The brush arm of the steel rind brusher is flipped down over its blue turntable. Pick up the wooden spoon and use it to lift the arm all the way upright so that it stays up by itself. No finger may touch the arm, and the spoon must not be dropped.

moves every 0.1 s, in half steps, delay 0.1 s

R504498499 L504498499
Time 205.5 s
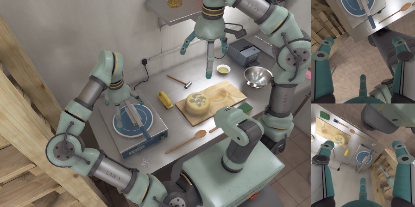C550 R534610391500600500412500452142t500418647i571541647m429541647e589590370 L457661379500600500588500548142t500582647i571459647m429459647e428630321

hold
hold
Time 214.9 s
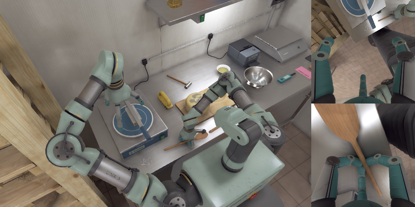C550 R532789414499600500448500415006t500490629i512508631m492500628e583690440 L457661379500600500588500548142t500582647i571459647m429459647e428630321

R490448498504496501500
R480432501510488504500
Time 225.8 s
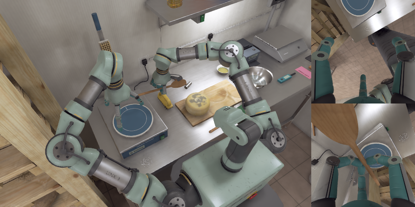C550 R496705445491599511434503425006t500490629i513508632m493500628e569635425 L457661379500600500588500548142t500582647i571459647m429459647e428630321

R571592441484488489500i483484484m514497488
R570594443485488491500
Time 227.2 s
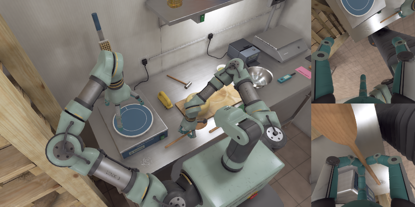C550 R531772415492600494458491410006t500490629i514507632m493499628e588671441 L457661379500600500588500548142t500582647i571459647m429459647e428630321

R510564491
R507552495
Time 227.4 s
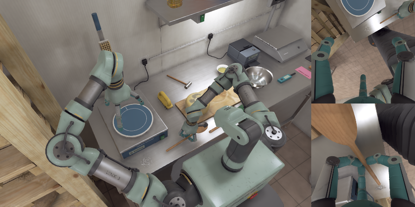C550 R532779414492599494458491409006t500490629i514507632m493499628e589679442 L457661379500600500588500548142t500582647i571459647m429459647e428630321

R505542497
R502534498
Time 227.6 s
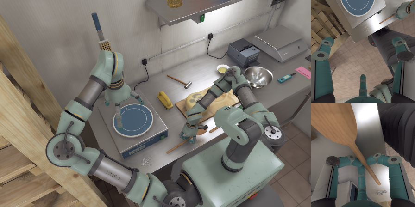C550 R532783413492600495458492409006t500490629i514507632m493499628e589684442 L457661379500600500588500548142t500582647i571459647m429459647e428630321

R503526496
R502518498
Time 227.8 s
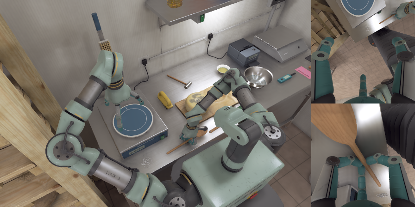C550 R532787413492599494458491409006t500490629i514507632m493500628e589686441 L457661379500600500588500548142t500582647i571459647m429459647e428630321

R502510498
hold
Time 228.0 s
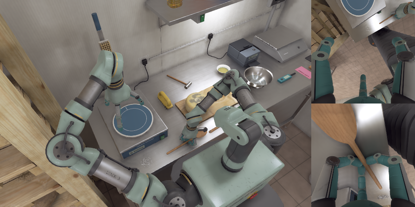C550 R532788413492599494458491409006t500490629i514507632m493500628e589688441 L457661379500600500588500548142t500582647i571459647m429459647e428630321

hold
Rt500507495i486489489m511497491
Rt500502499i495495497m504499498
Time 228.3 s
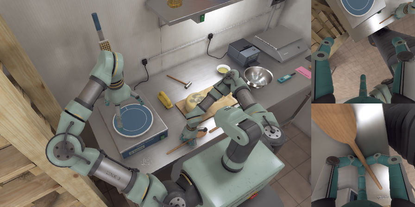C550 R532789413491599494458491409006t500490629i514507632m493499628e589689441 L457661378500600500588500548142t500582647i571459647m429459647e428630321

Rt500499500i500500501m499500500
Rt500498500i501501500m498501500
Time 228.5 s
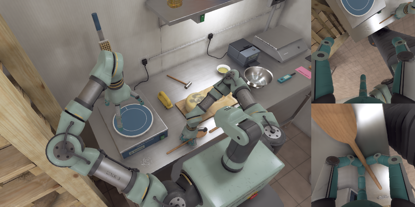C550 R532788413491599494459491409007t500489629i514507632m493499629e589689441 L457661379500600500588500548142t500582647i571459647m429459647e428630321

Rt500497500i503501500m497503500
Rt500497500i504502500m497503500
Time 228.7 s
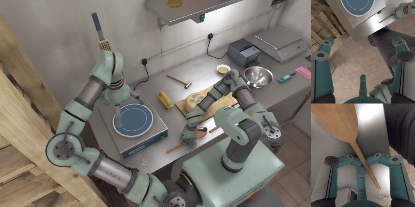C550 R532789413491599495459491409010t500487629i515508632m491499629e589689441 L457661379500600500588500548142t500582647i571459647m429459647e428630321

Rt500493502i506504501m491509502
Rt500492503i506504502m490511504
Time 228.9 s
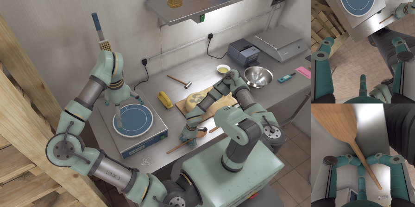C550 R532789413492599495458492409014t500485629i516508631m489501629e588689441 L457661379500600500588500548142t500582647i571459647m429459647e428630321

Ri506504502m494508503
Rt500495503i505503502m498503502
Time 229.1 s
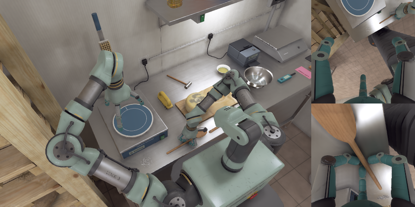C550 R532789413492600495458492409024t500481630i519511631m483509631e588689441 L457661379500600500588500548142t500582647i571459647m429459647e428630321

R502498498t500491503i508505502m496503501
R502486498t500486504i510507502m494504501
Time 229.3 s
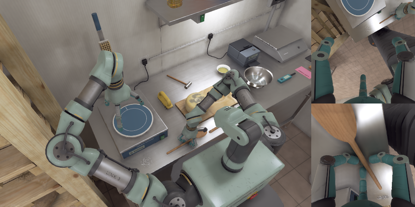C550 R532788413492600495458492409028t500480631i521512632m482510632e588689441 L457661378500600500588500548142t500582647i571459647m429459647e428630321

R502470498m496503500
R502446500t500485503i510506505m491505503e506460503
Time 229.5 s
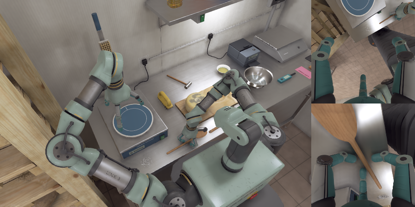C550 R532787413492600495458492409042t500471633i527516633m478513633e588688441 L457661379500600500588500548142t500582647i571459647m429459647e428630321

R502426500t500492505i506503507m490506507e509438506
R502408498t500496505i502501505
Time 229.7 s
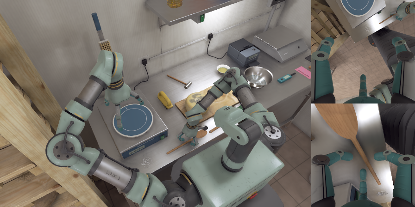C550 R532784413492600495458492409050t500465635i531518635m476514633e589685442 L457661379500600500588500548142t500582647i571459647m429459647e428630321

R503398496i499499502
R501400496t500501501
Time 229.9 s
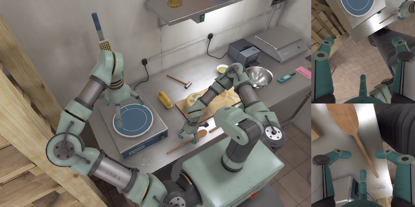C550 R533774413492600495458492409061t500461639i534520640m468518639e590679442 L457661379500600500588500548142t500582647i571459647m429459647e428630321

R502408498
R502428498t500501500e511448494
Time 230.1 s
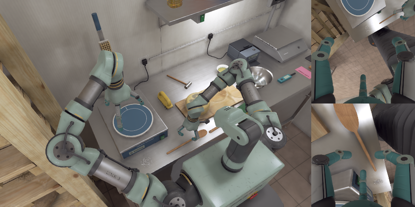C550 R532765413491599495458492409060t500462640i533519640m468519640e592672442 L457661378500600500588500548142t500582647i571459647m429459647e428630321

R502446498e509460495
R500470498e501478496
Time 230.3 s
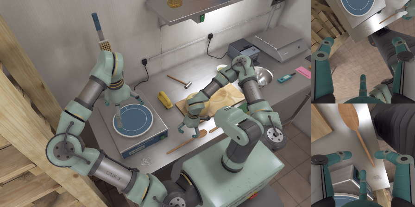C550 R533759413491600495458492409060t500462640i533519640m468519640e594667441 L457661379500600500588500548142t500582647i571459647m429459647e428630321

hold
R502496498
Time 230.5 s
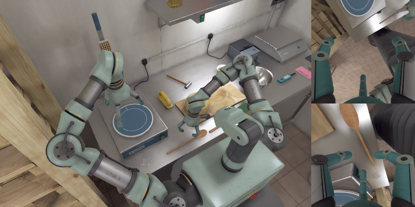C550 R532756413491599495458492409060t500462640i533519640m468519640e594664441 L457661379500600500588500548142t500582647i571459647m429459647e428630321

hold
hold
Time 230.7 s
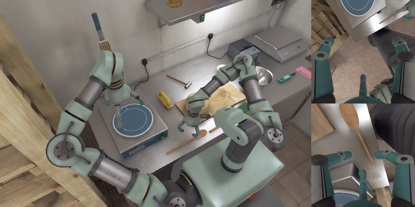C550 R532756413492600495458492409060t500462640i533519640m468519640e594664441 L457661379500600500588500548142t500582647i571459647m429459647e428630321

hold
hold
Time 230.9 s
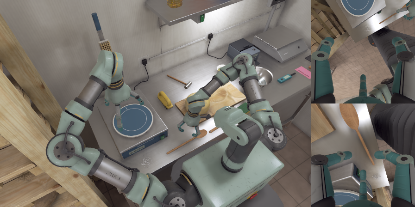C550 R532756413492600495458492409060t500462640i533519640m468519640e594664441 L457661379500600500588500548142t500582647i571459647m429459647e428630321

hold
hold
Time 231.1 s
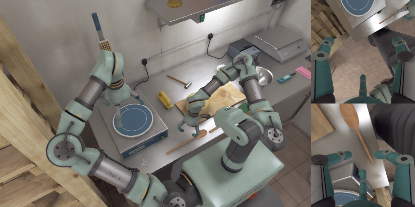C550 R533756413492600495458492409060t500462640i533519640m468519640e594664441 L457661379500600500588500548142t500582647i571459647m429459647e428630321

hold
hold
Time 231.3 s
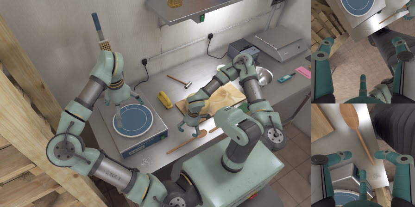C550 R533756413492600495458492409060t500462640i533519640m468519640e594664441 L457661379500600500588500548142t500582647i571459647m429459647e428630321

done
